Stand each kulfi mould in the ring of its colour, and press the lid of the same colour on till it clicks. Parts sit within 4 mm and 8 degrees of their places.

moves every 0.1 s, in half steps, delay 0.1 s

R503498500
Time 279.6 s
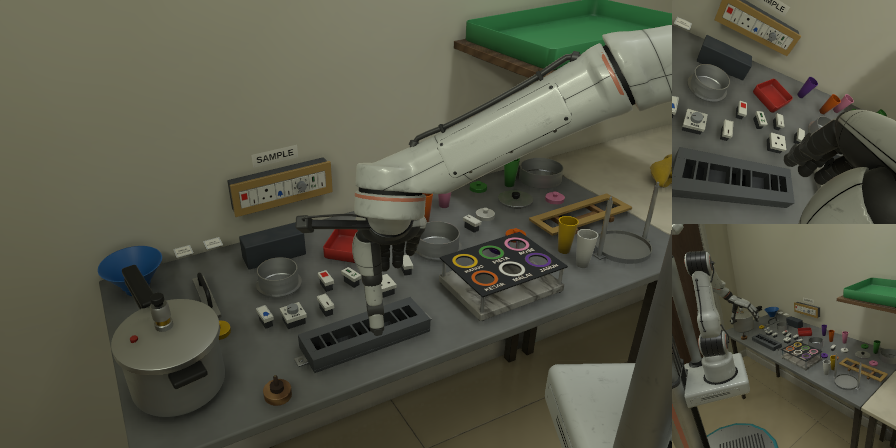C531 R506654447500600500503500600136t521485675i530648677m506649678r482650673l460647646e602545395

hold
Ri501500500m501500500r500485502l500497502
Ri503500500m502500500r501441491l502469509
Rm503500500r502417458l509424494
Ri502501500r503433425l510416454
Rr502472437l506449436
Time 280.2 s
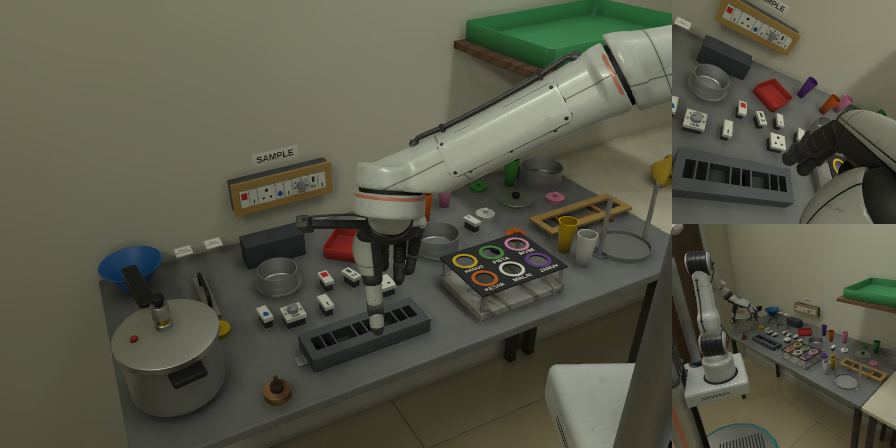C531 R506654447500600500503500600136t521485675i533649677m509649678r484561627l468567635e602545395

Rr501496469l501488453
Rr501500493l500502480
Rr500500497l501500495
Rr500500498l501500497 B504499500
Rl501501498 B515495500
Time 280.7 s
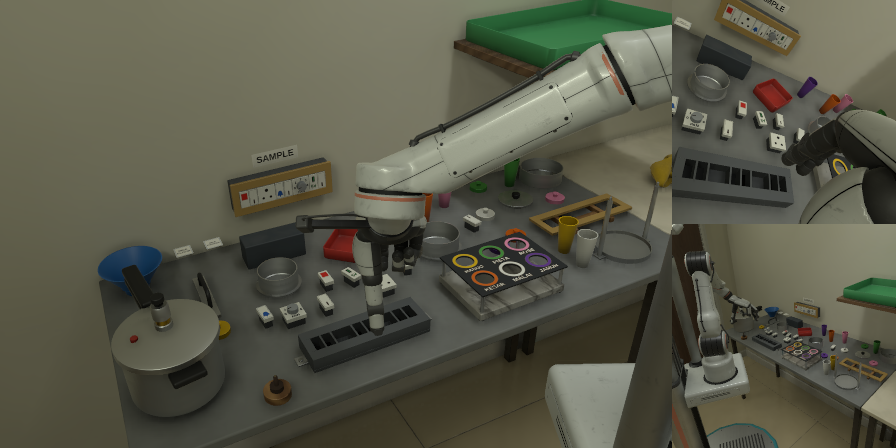C531 R506654447500600500503500600136t521484675i533648677m509649678r486557595l470554587e602545395

R503500503 B530490501
Rl500501499 B543486501
B551484501
B554483501
B553483501
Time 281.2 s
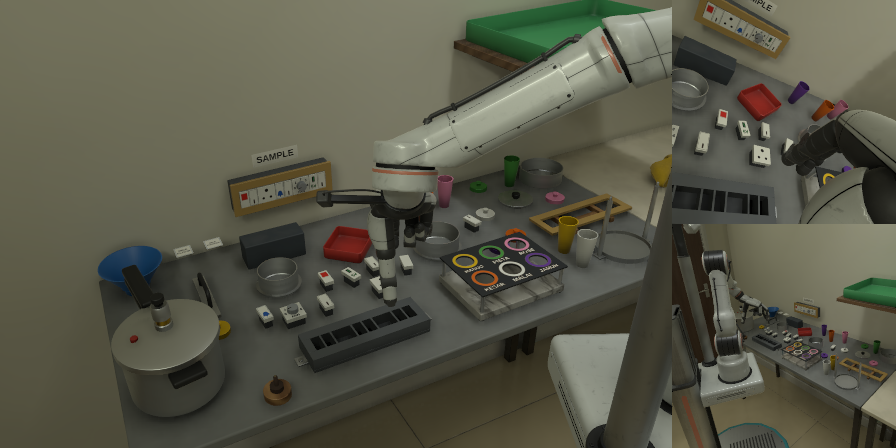C531 R513654467501600500503500600136t521484675i533648677m509649678r486557594l469556585e608545412

B546485500
B535489500
B522493500
hold
hold
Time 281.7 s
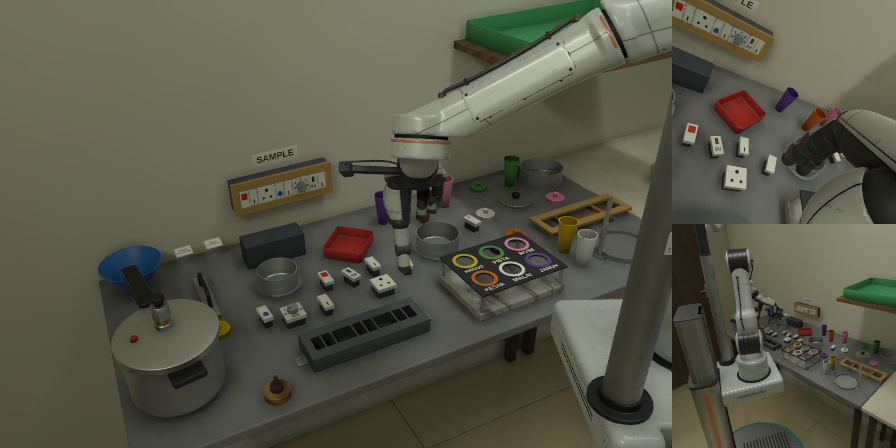C531 R520655486500600500503500600136t521484675i533648677m509649678r486557594l469556585e616545434

hold
hold
hold
hold
hold
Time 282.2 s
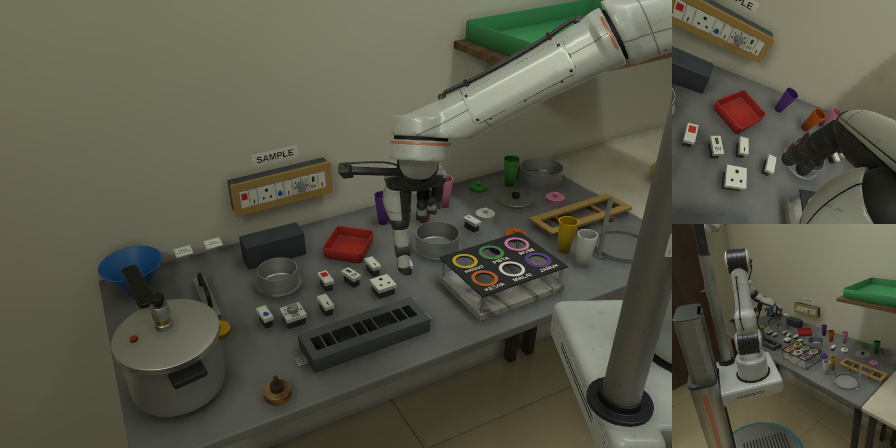C531 R520654485500600500503500600136t521484675i533648677m509649678r486557594l469556585e616545434

hold
R503504500
R503516500e499518501
R503534500e500536500
R503546500e497546500
R500550500e496544501
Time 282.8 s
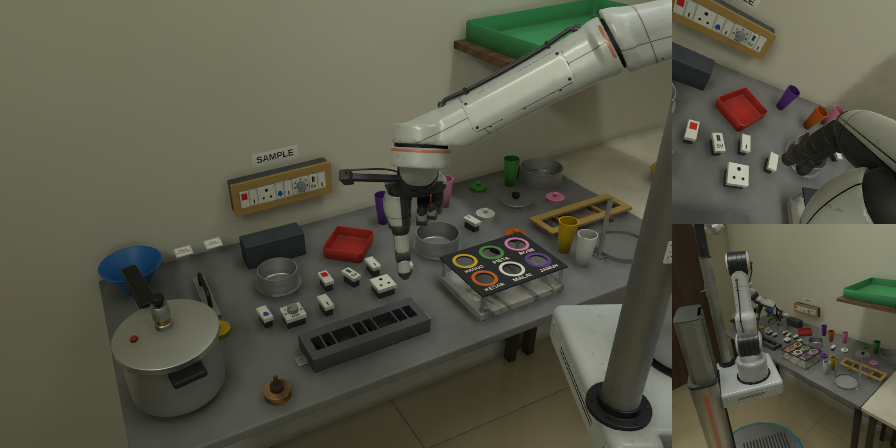C531 R520660485501600500503500600136t521484675i533648677m509649678r486557594l469556585e616552434

R500546500e496542501
R503544500e497542500
R503536500e500540500
R503538500e500540500
R503538500e500540500
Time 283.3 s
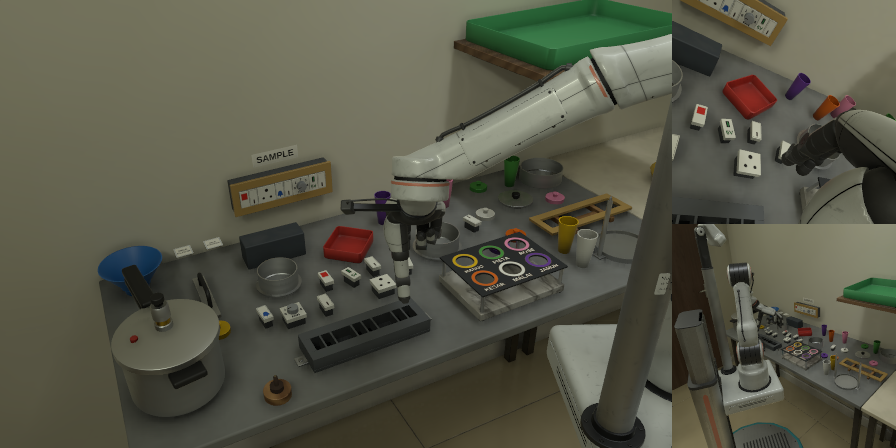C531 R520671485501600500503500600136t521484675i533648677m509649678r486557594l469556585e615561434

R503536500e500540500
R501526501e504540499
Re504524499
hold
R501498499
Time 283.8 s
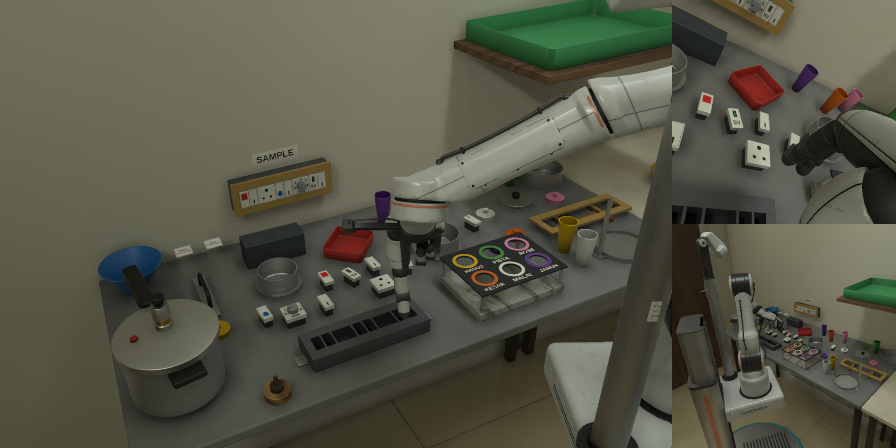C531 R520679485500600500503500600136t521484675i533648677m509649678r486557594l469556585e616570434

hold
hold
R502500517t500502501i501497501m500498500
R501500537500502500500t500507502i501492501m500492500
R500500565500506500500t500513501i500488500m500488500
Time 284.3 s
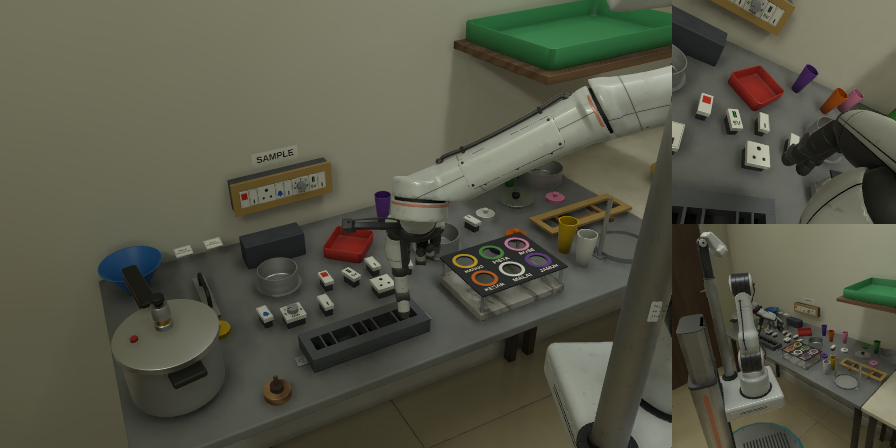C531 R520679486501600500503500600136t521484675i533647678m509649678r486557594l469556585e616570434

R497500589500506500500t500513501i500493499m500488500
R498500602500506500500i500497498m500488500
R498500605501508501500i500495499m500488500
R500500606503508503500t500503498i500489500m500488500
R498500607504508502500t500508499i500489500m500488500
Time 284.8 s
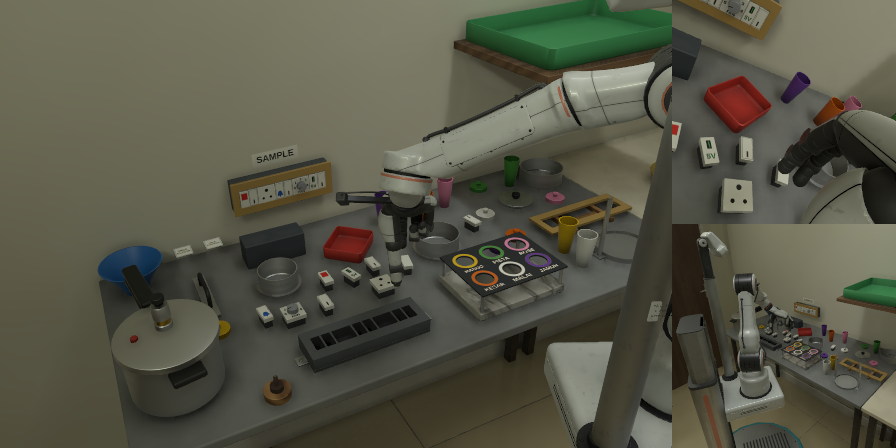C531 R519680510501600499509501600109t521500677i533633678m509629678r486557594l469556585e608572440

R497500606503508500500t500510500i500489500m500488500
R497500606503508500500t500512500i500489500m500488500
R500500606504508502500t500511500i500489500m500488500
R498500605503508503500t500510500i500488500m500495500
R498500605501508501500t500510500i500495500m500496500
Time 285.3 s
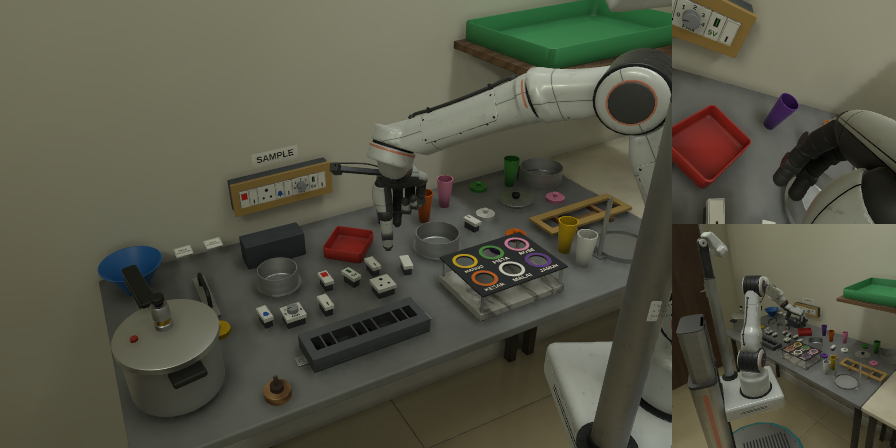C531 R519680542501600499517501599071t521517677i533612678m509607678r486557594l469556585e597580455

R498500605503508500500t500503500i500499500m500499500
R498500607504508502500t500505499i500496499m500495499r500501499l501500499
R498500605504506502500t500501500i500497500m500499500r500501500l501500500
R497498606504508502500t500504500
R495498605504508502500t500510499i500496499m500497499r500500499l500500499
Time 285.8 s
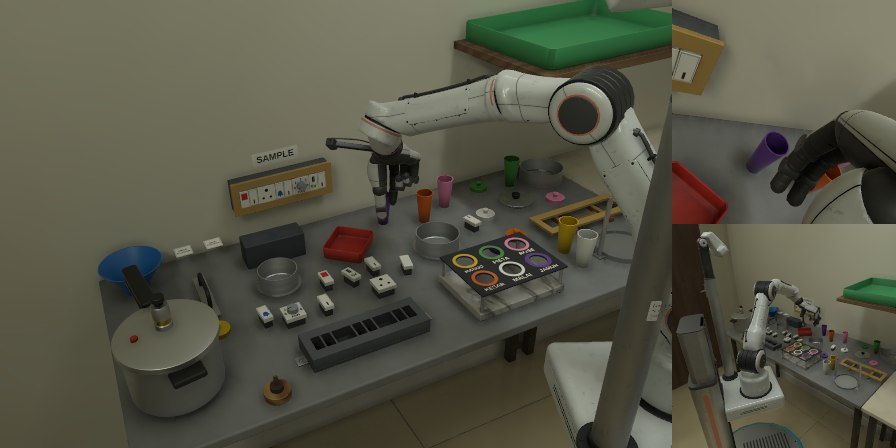C531 R519681571501600499524501597058t521525676i533605678m509604678r486557593l470556585e588592471

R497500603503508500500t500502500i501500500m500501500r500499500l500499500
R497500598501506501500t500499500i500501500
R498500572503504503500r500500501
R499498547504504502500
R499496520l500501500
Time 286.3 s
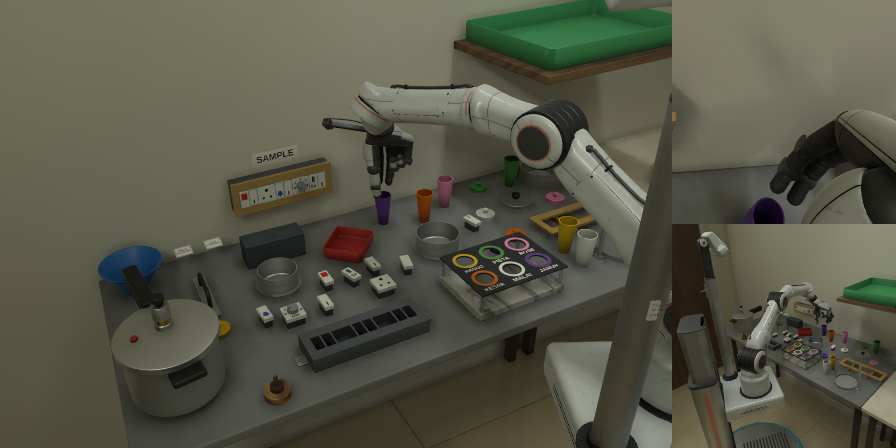C531 R518682594500600498529501596056t521528676i534605678m509605678r486557594l470555585e582607485

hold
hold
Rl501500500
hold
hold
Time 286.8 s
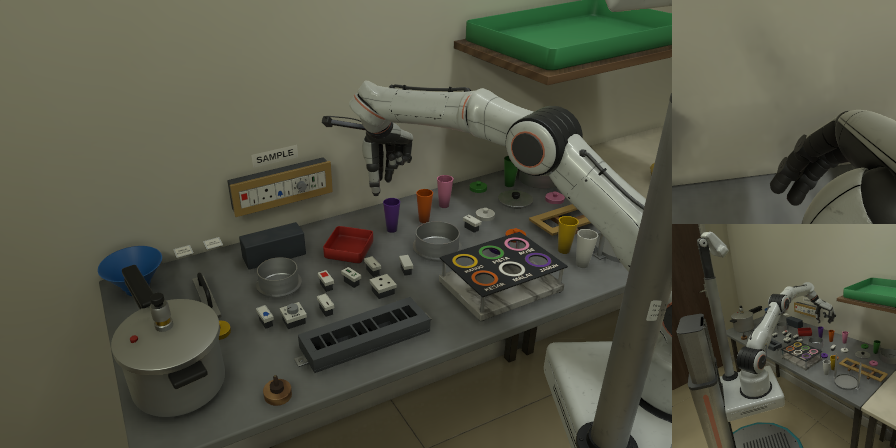C531 R518681597500600500530500595056t521528676i533605678m509605678r486557594l470556585e582610486

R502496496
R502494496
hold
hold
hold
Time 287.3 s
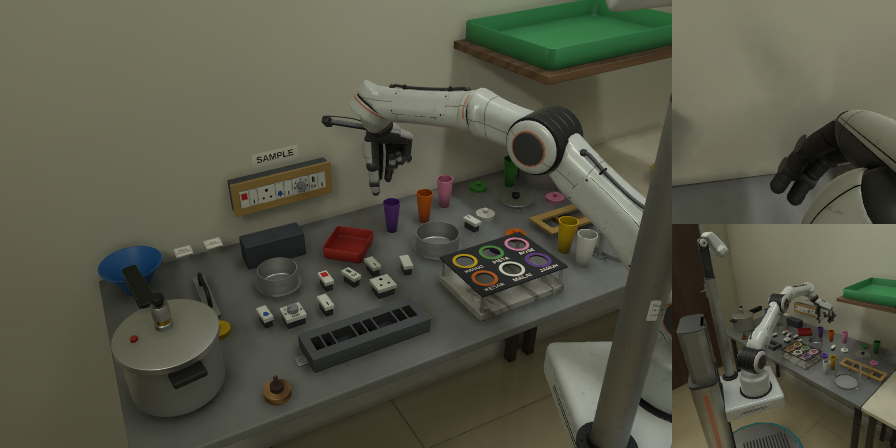C531 R518681597500600500530500595056t521528676i533605678m509605678r486557594l470556585e582609486

hold
hold
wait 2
R508498488
R512498475
R520496457
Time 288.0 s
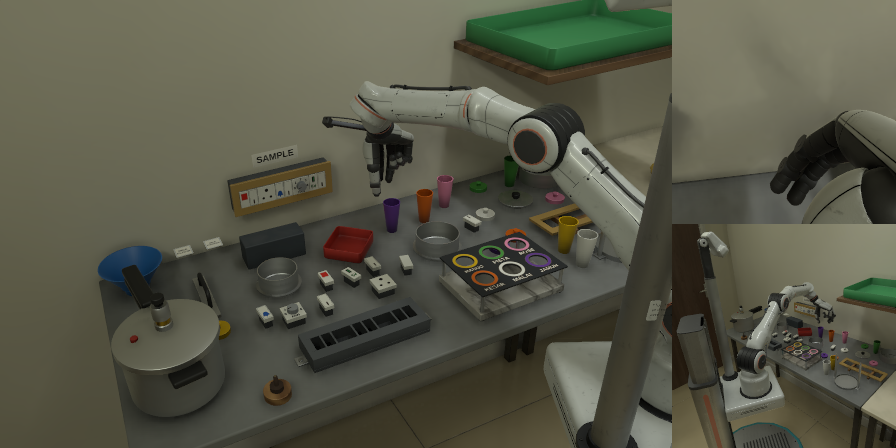C531 R518681595500600500530500595056t521528676i533605678m509605678r486557594l470556585e582608485

R526496446
R525496453
R517498468
hold
R503498494
